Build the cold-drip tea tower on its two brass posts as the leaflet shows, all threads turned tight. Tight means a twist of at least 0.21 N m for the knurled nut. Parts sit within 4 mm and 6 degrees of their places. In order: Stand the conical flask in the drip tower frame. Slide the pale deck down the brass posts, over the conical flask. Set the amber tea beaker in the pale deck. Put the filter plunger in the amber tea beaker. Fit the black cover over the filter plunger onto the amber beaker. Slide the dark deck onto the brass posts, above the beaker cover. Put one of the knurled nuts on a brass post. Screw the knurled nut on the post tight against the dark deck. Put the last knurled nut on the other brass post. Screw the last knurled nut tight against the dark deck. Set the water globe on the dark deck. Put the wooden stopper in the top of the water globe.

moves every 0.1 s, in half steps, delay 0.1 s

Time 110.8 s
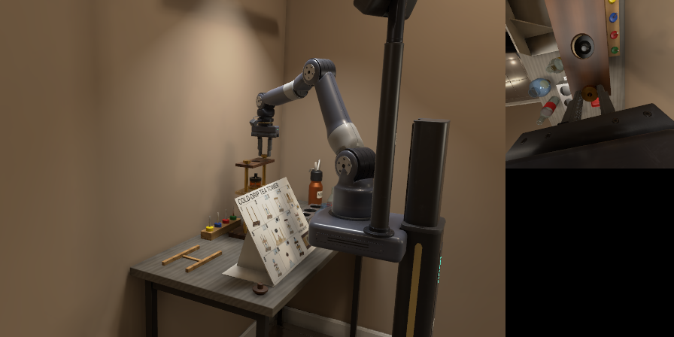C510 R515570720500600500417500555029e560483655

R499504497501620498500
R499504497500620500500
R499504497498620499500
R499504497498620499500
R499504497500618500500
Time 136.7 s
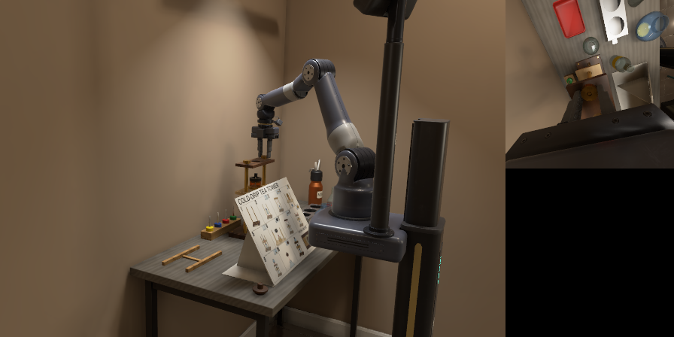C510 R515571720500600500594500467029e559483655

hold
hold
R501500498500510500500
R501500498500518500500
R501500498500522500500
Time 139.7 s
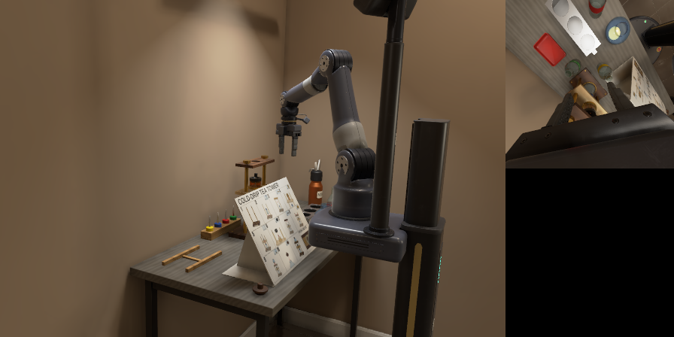C510 R546570715500600499557500418066e575475645

R612558469501538498500
R606562468501538498500
R599572467500538500500
R588586467500538500500
R570596473499538497500
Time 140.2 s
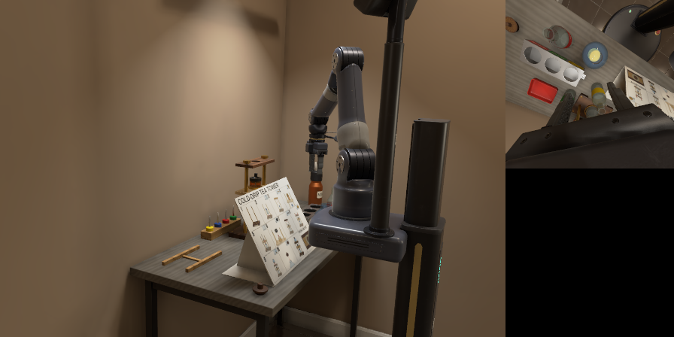C510 R573589706499600500523500403066e583474645

R549604479499536497500
R528594488501528498500
R513574494501516498500
R504544498
R500518500
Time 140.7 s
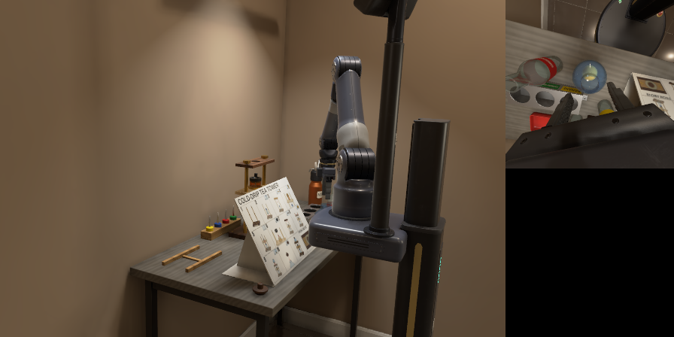C510 R581611703501600499502499400066e584481660

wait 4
R498500499
hold
R500500500
hold
hold
R503524499501500503500
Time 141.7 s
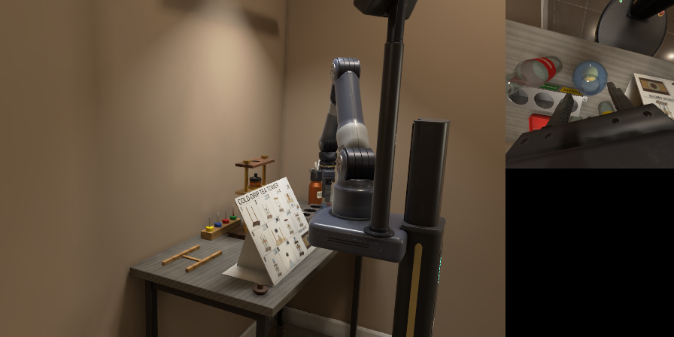C510 R581612704501600500503500400066e584481660

R504546498
R504548498
R501536498
R501520498
hold
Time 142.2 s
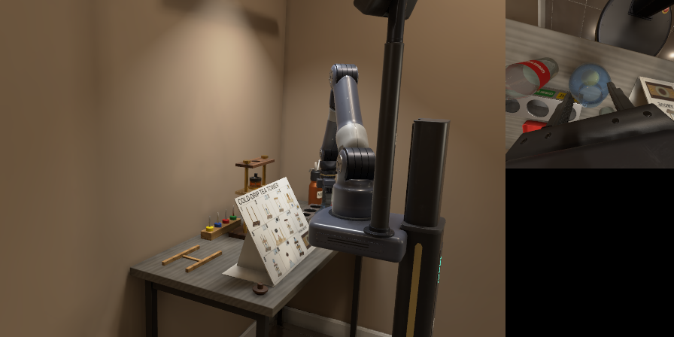C510 R581622704499600500503500400066e584487668

hold
hold
R498500499500500500466
hold
R500498500
hold
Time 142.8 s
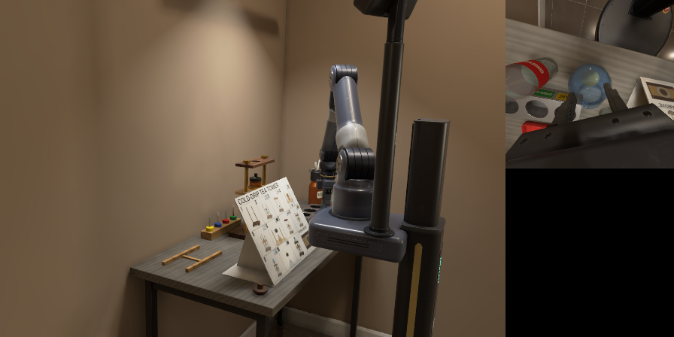C510 R581622703499600500503500400045e584487668

hold
hold
R501484498
R502456497
R499424497
R495396497
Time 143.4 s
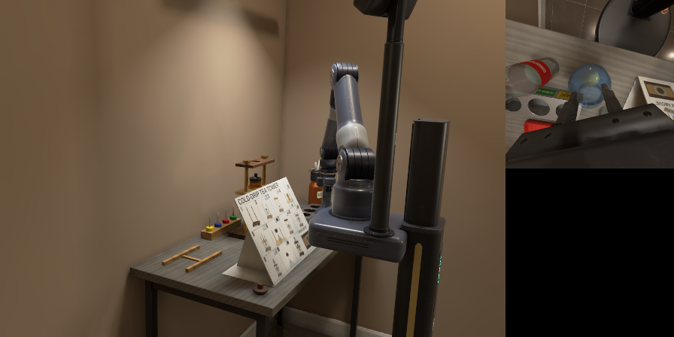C510 R581616703499600500503500400044e585482661

R489380496
R481376494
R469376494
R458378492
R446386490
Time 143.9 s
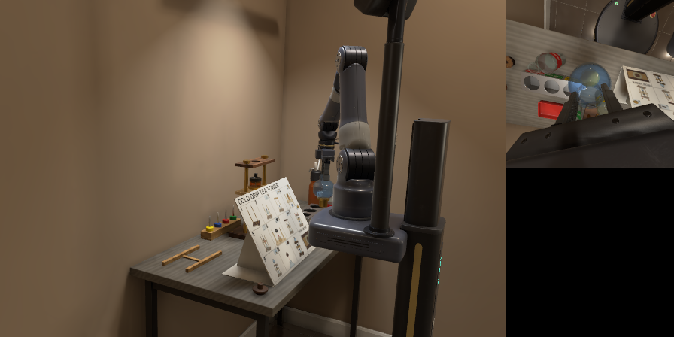C510 R576583702500600500503500400044e585471635

R432392489
R423400491
R413406492500500500500
R404416494
R396426496
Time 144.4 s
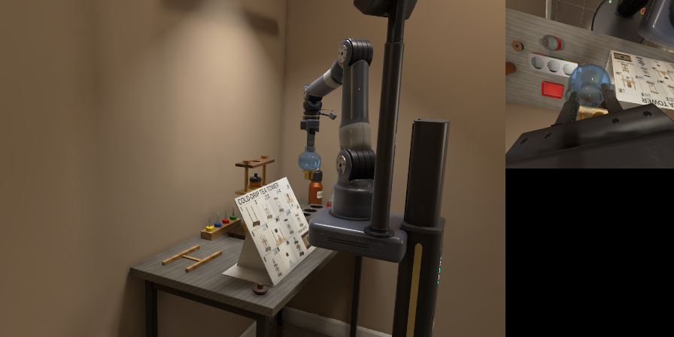C510 R556556699500600500503500400044e583468625

R390432500
R385440504
R382450509
R380458512
R388470515
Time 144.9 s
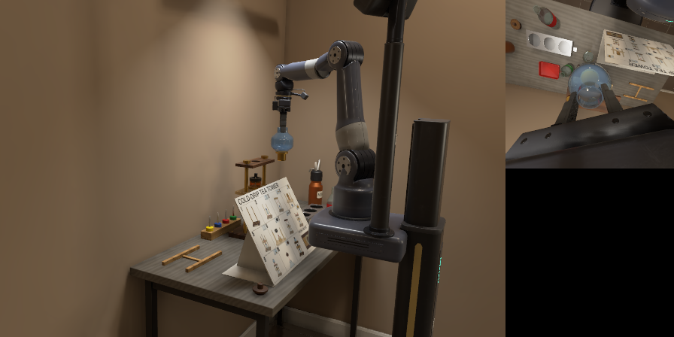C510 R525539699500600500503500400044e573471633

R401484517
R428504517500500500500
R462524511
R486526504
hold
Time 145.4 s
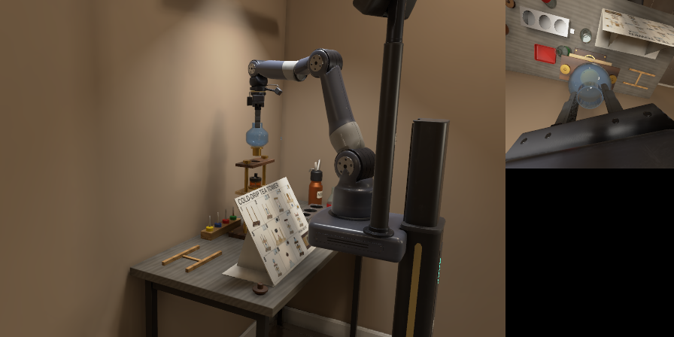C510 R505540703500600499502499400044e562476641

R503500499
hold
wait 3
R504498498
hold
hold
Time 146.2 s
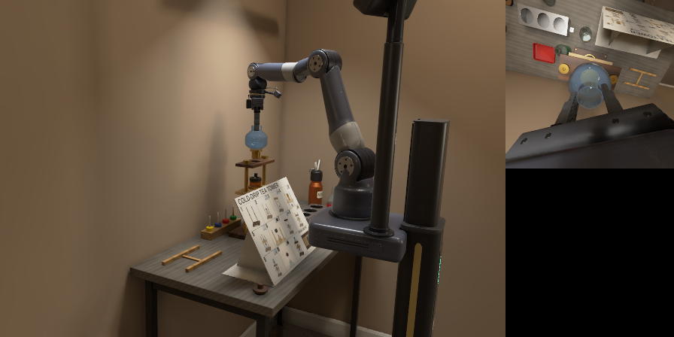C510 R505540703500600500503500400044e562476641

hold
R503506502
R505516503499500502500
R505516503
R503510499
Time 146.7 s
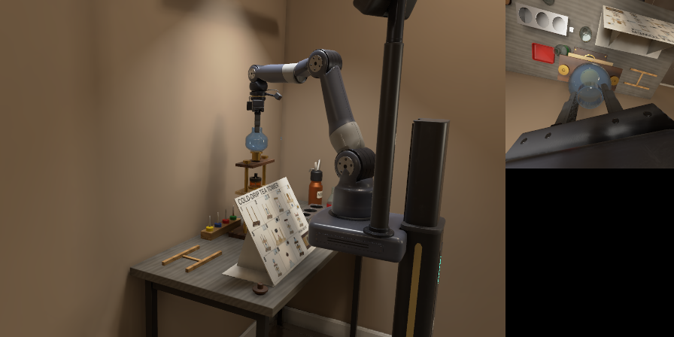C510 R506543704499600499503499400044e562476641

R503508499
R503508499
hold
hold
hold
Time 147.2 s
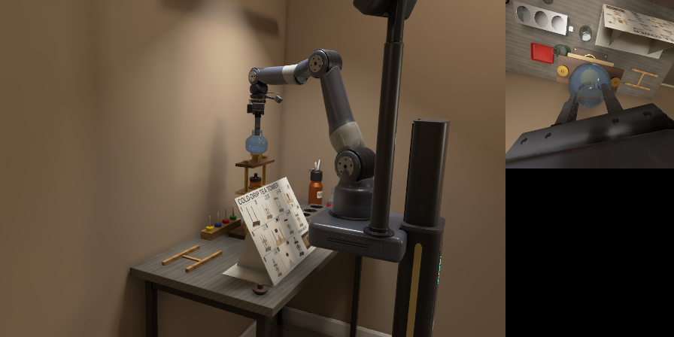C510 R506545704499600499503499400044e562476642

R501516498
R501532498
R503530499
R503520499
R503508499
hold
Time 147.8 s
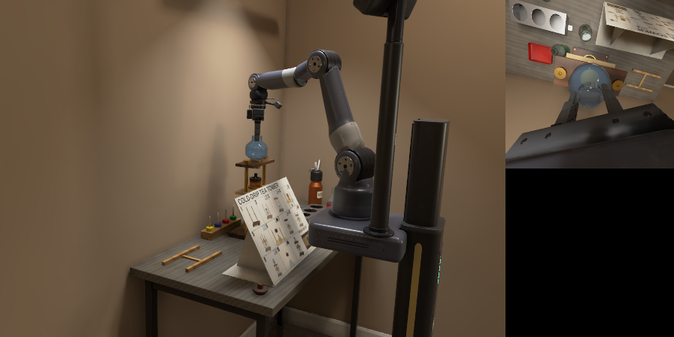C510 R506551703499600499503499400044e562477642

hold
R502498501500500500500
hold
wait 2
R501500498500500500513
hold
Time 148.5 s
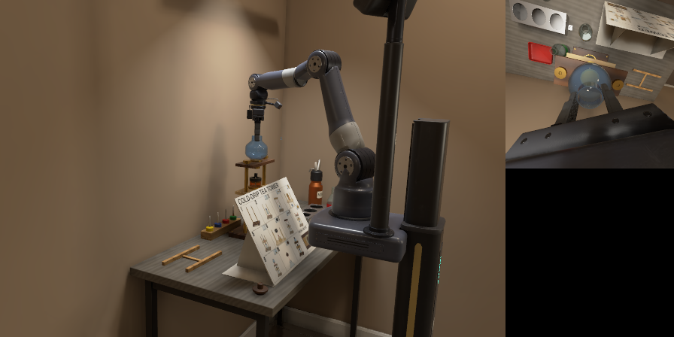C510 R506551704499600500503500400044e562477642

hold
hold
R503498499
R503478499
R503452499500502500482
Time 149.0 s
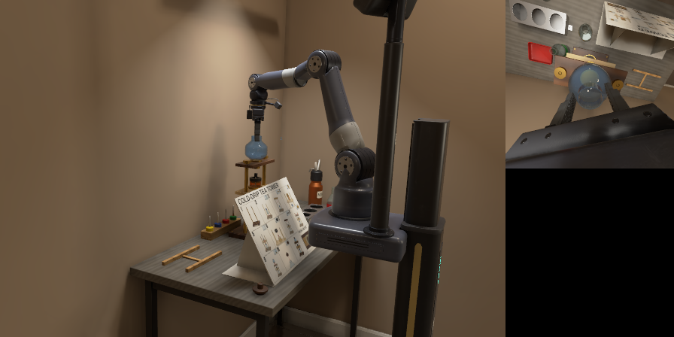C510 R506550703499600499503499400057e562477642

R504440493
R506442481
R511466453500492500500
R517496422501482498500
R520520396499474497500
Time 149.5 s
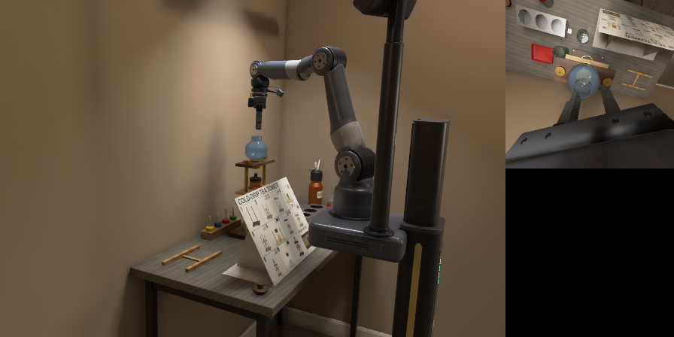C510 R508540694500600500508500400039e567473634

R521532383499470497500
R519540382499468497500
R519544382499468497500
R516546383498468499500
R513548381500466500500
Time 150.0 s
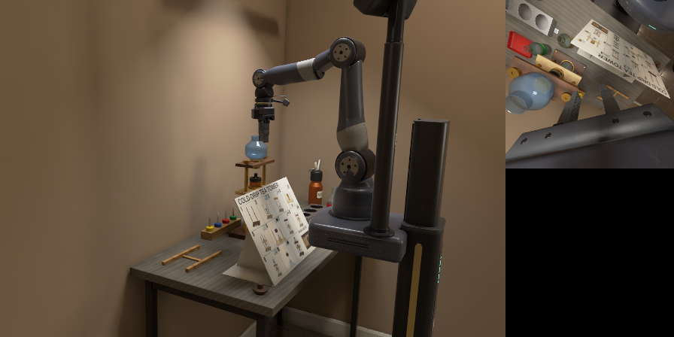C510 R513551662502600500537499407039e579468618

R509548383501466498500
R509548383499468497500
R507550382499468497500
R505550386501468498500
R502550384500468500500
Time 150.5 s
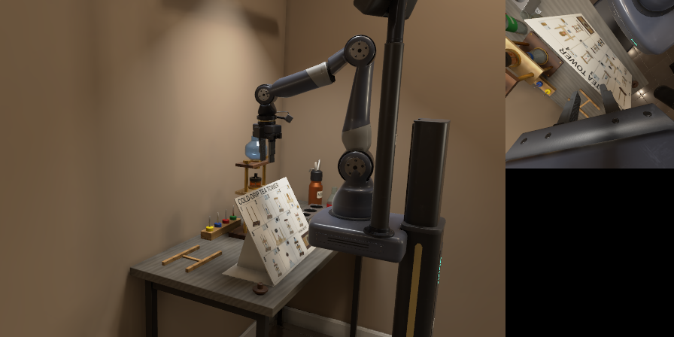C510 R515563633504600503561500421039e586467613

R499552384498468499500
R498556386499468497500
R498558386501468498500
R494562389500468500500
R492566392500468500500
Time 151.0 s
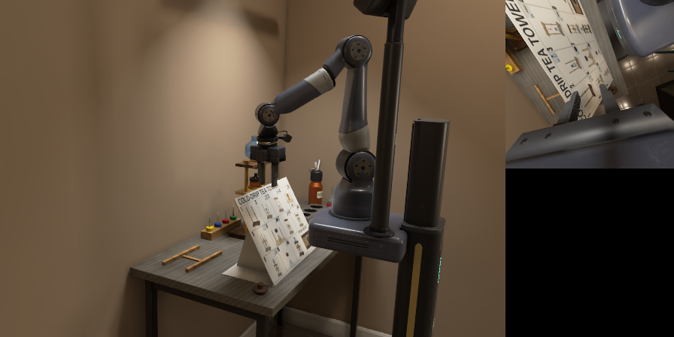C510 R514580599504600506584500446039e576468609

R490572396500466500500
R490578400498468499500
R488588408498468499500
R487598417500468500500
R488606431500468500500
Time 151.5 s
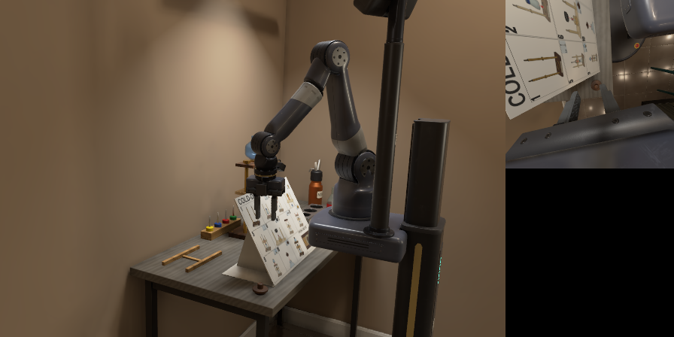C510 R512602573503600508597500474039e554476593

R489614446500468500500
R491614463500470500500
R494612478502472501500
R497594489500480500500
R500572496500488500500
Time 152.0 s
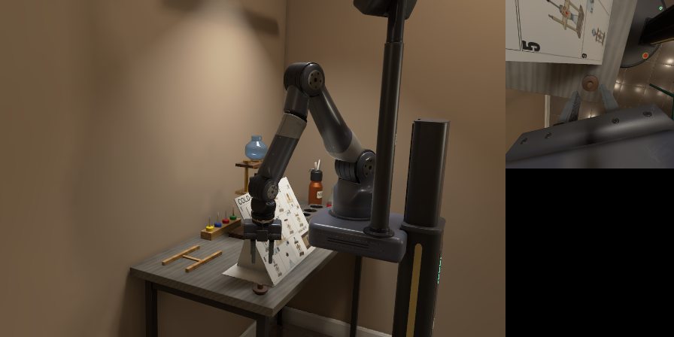C510 R510632563501599511600499500039e535495575

R500542500499494502500
hold
R501502503
hold
hold
hold
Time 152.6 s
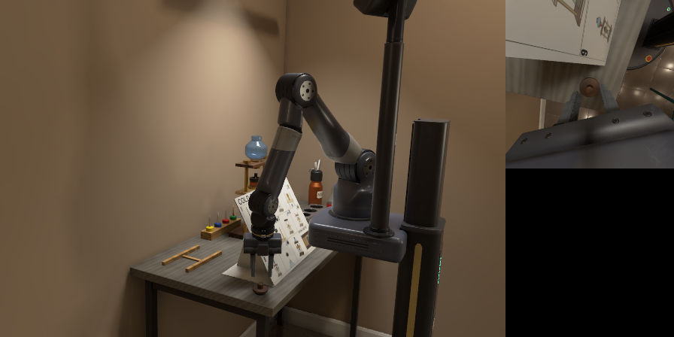C510 R510637563500599510600500503039e532499573

hold
R499498502
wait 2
R499520497
R498538495
R498540495
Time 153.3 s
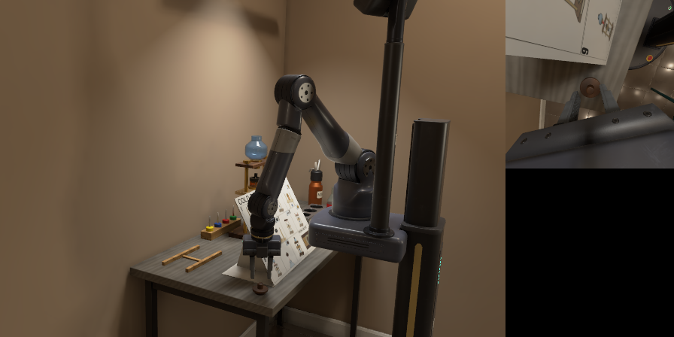C510 R510642562500599510600500503039e530503571

R501530498
R502516501
hold
hold
R501500503499500502468
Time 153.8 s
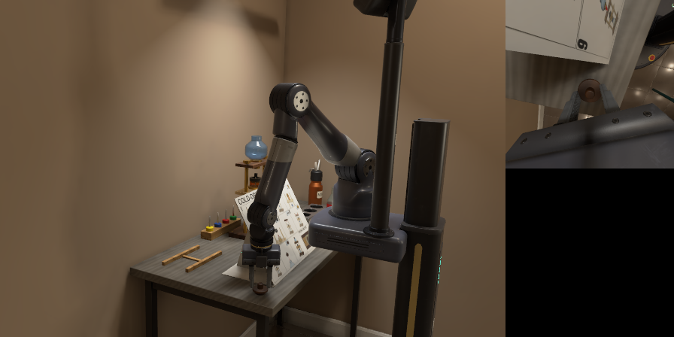C510 R509646562500599510600500503039e528506569

hold
hold
R502498501
hold
hold
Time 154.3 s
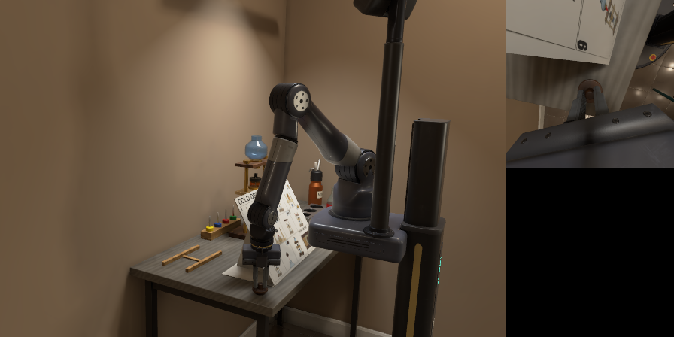C510 R509646562499599510600500503016e528506569

R500494500
R497470501501500498500
R496438502
R498408508
R500392512
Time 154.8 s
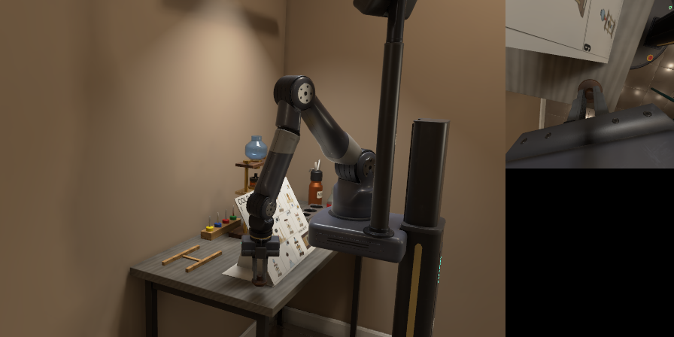C510 R509634563500599510600500503016e534497574

R499382522
R498380536
R495384550
R495390562
R493396572
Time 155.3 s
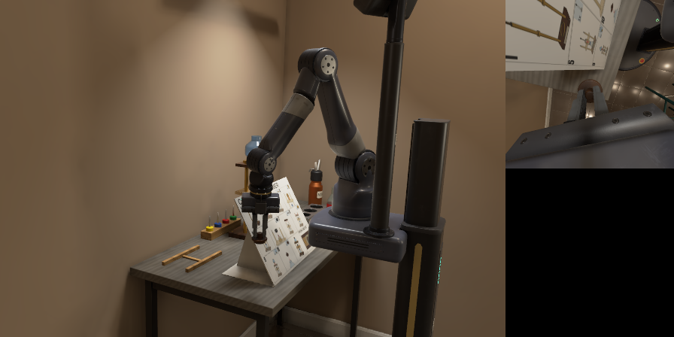C510 R508602573500599510600500503016e553477592

R493402581
R494410588501500498500
R494414596
R494422600500500500500
R494426604
